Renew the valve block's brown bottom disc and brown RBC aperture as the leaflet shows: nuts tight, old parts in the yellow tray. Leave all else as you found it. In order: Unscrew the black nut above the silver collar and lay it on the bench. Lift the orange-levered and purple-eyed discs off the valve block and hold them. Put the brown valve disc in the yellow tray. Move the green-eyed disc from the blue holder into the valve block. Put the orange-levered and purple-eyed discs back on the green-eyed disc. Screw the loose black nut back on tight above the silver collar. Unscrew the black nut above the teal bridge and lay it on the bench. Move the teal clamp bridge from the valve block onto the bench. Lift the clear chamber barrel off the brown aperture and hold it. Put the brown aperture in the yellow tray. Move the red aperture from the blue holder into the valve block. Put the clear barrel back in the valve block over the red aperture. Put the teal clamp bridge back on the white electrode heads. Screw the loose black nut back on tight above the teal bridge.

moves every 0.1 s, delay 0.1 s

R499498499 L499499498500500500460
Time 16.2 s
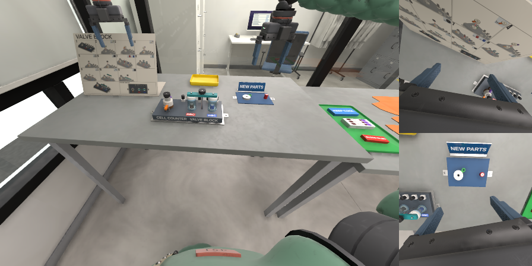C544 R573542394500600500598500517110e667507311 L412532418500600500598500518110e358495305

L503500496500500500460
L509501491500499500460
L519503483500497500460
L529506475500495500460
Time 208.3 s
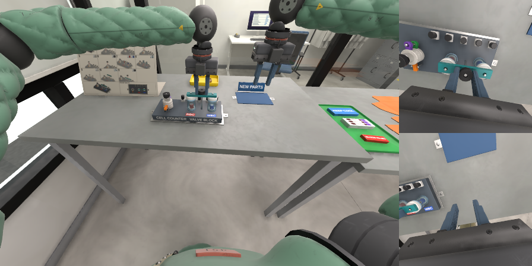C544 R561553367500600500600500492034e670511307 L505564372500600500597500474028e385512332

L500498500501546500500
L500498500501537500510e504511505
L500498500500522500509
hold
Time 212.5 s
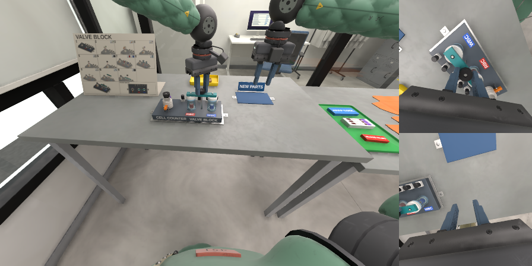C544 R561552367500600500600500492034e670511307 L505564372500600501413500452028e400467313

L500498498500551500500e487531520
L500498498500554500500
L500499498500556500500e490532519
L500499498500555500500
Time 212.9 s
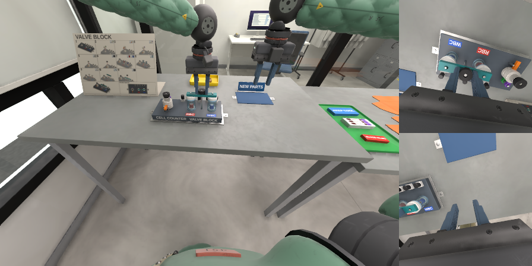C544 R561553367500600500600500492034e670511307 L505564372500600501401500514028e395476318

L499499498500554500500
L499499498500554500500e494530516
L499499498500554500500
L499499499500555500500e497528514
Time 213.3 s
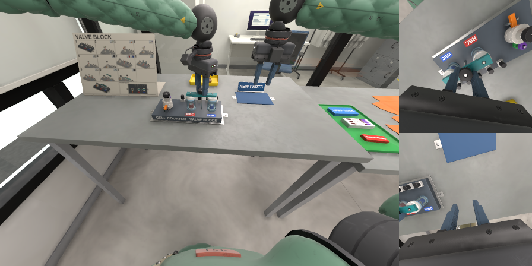C544 R561553367500600500600500492034e670511307 L505564372500600501443500582028e390487323

L499499499500554500500
L499499499500554500500
L499499499500554500500e500525512
L499499499500555500500
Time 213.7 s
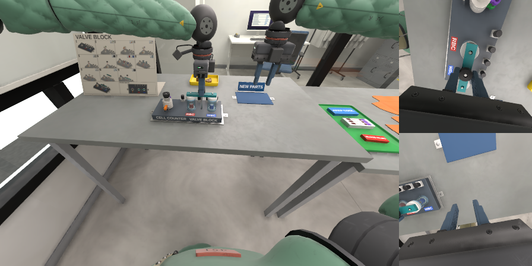C544 R561552367500600500600500492034e670511307 L505564372500600500520500598028e387498327

L499499500500554500500
L499499500500554500500e501521509
L499499500500553500500
L499499500501554500500
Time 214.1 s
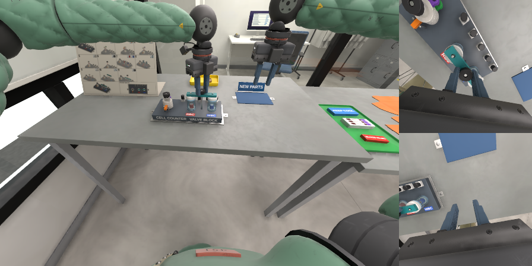C544 R561553367500600500600500492034e670511307 L505564372500600500590500543028e385508331

L499499500501554500500e502522509
L499499500501555500500
L500499500501554500500e502519507
L500499500501546500500
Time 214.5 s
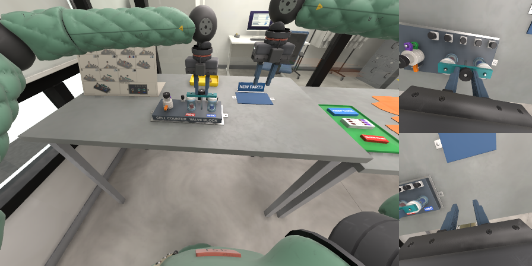C544 R561553367500600500600500492034e670511307 L505564372500600500594500465028e385516333

L500499500501538500500
L500499500500522500500
L500499499500509500500
hold
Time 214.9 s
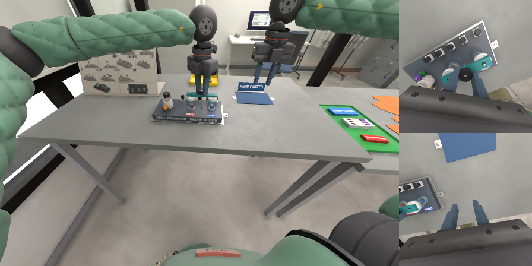C544 R561553367500600500600500492034e670511307 L505564372500600500570500429029e385519334

hold
L499499499500501500510
hold
hold
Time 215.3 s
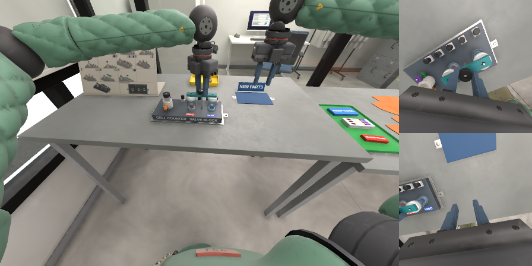C544 R561553367500600500600500492034e670511307 L505564372500600500569500428030e385519334

hold
L499495499
L499489499
L498480498500499499521
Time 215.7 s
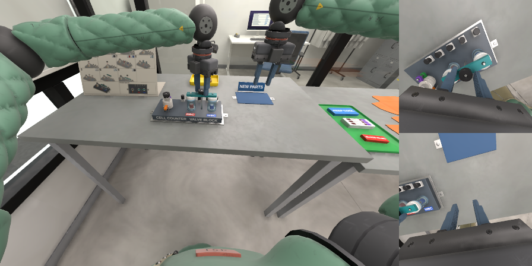C544 R561553367500600500600500492034e670511307 L505563372500600500569500427039e385519334

L496471497501496499500e502487497
L489464496501489500500e496481492
L478463493500482500500e488480487
L468465491499477500500e480483483
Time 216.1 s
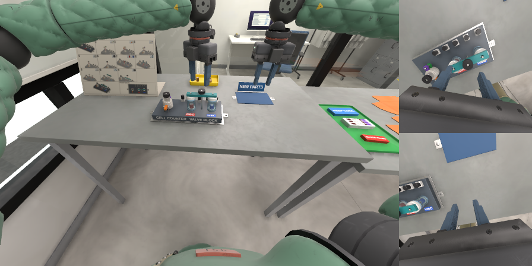C544 R561553367500600500600500492034e670511307 L502551371500600501577500436060e384512332

L462469490500474500500e474484479
L460473490500473500500e473487478
L459476489500474500500e473489477
L464481490500480500500e476493479
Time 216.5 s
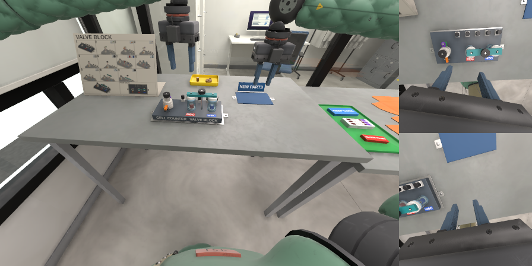C544 R561553367500600500600500492034e671511307 L486538367500600500595500470060e372504321

L472486492500487500500e482497485
L481490494500492500500e490500492
L489494496e495501497
L495497498499499500500
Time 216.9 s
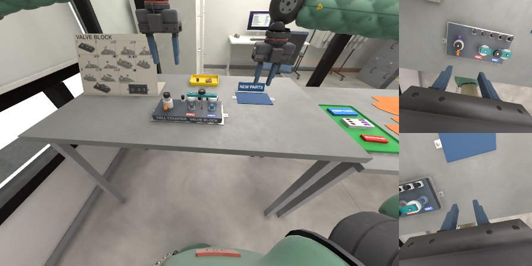C544 R561553368500600500600500492034e671511307 L475533365500600501599500488060e363501313

hold
hold
hold
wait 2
L499499498
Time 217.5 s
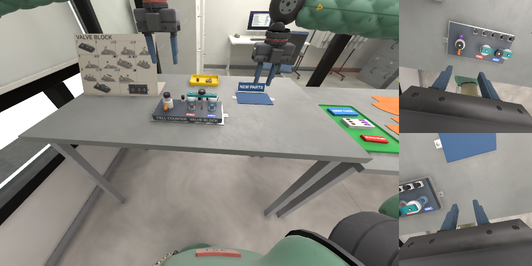C544 R561553367500600500600500492034e671511307 L475533364500600500599500488060e362501312

hold
L499498498
hold
hold
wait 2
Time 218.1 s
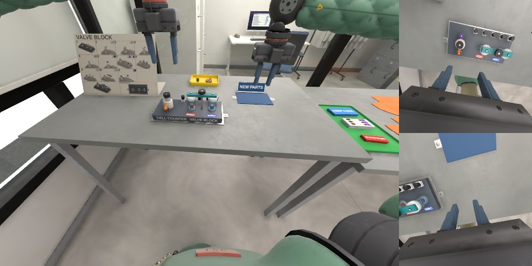C544 R561553367500600500600500492034e671511307 L475533364500600500599500488060e362501312

hold
hold
hold
hold
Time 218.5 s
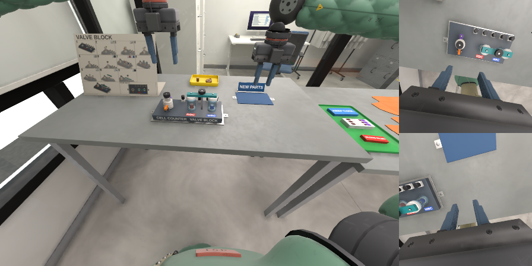C544 R561553367500600500600500492034e671511307 L475533364500600500599500488060e362501312

hold
hold
hold
hold
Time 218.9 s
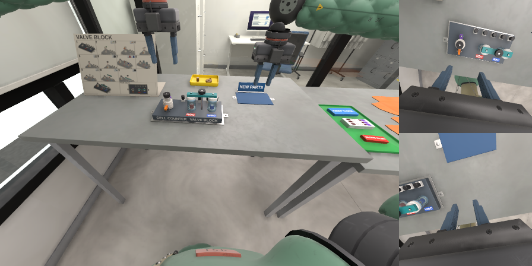C544 R561553367500600500600500492034e671511307 L475533364500600500599500488060e362501312

done
